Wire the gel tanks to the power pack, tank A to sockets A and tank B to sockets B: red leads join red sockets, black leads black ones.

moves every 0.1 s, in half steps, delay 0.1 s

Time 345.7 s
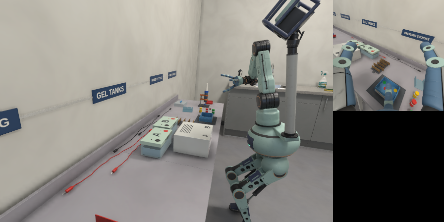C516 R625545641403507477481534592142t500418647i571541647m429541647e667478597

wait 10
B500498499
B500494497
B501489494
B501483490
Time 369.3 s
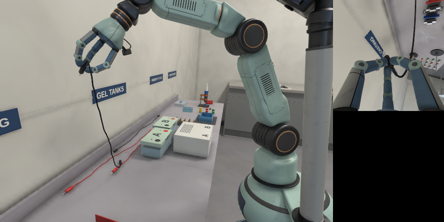C516 R443503382440575474546507411008t500489644i512505644m487505644e564480411

R513500530502506499500
R523500560503510497500
R533506582502514495500
R536516589504516492500
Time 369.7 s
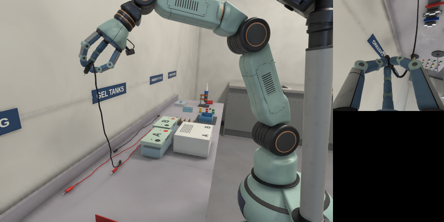C516 R446503391439576478542507409008t500489644i512505644m487505644e570478414

R536524589503518490500
R535528592503520490500
R535530592497524492500
R536532591490530495500
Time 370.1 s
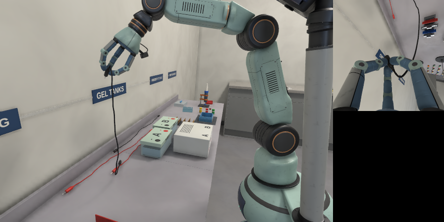C516 R454509411442580488529506404008t500489644i512505644m487505644e577475417

R538536590486532496500
R536538589484534497500
R535540587485534499500
R535540587487534498500
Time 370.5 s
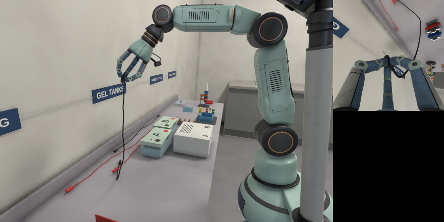C516 R462517431441580492505494400008t500489644i512505644m487504644e585473417

R535542587485536499500
R535542587485536499500
R534544585485534499500
R534546585485534499500
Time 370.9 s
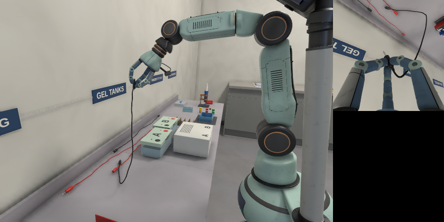C516 R469526450440580498479483404008t500489644i512505644m487504644e588473417

R535546587485536501500
R534546585485534501500
R534546585484534502500
R532546584484534503500
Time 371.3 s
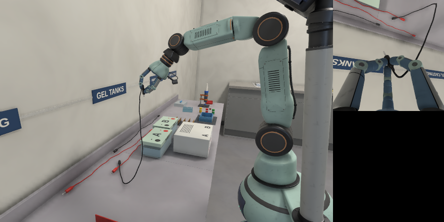C516 R476535467440580503459472413008t500489644i512505644m487504644e587473418

R532548584486534503500
R534550584486534503500
R533550582486532503500
R531550580486532503500
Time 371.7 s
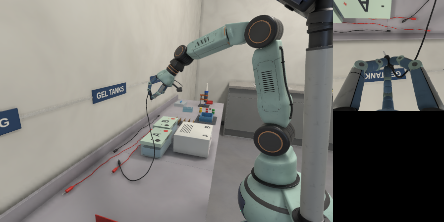C516 R483545486439579509439461431008t500489644i512505644m487504644e583474422

R530550579487530505500
R531550576487528505500
R532552578487528505500
R530554579487530507500
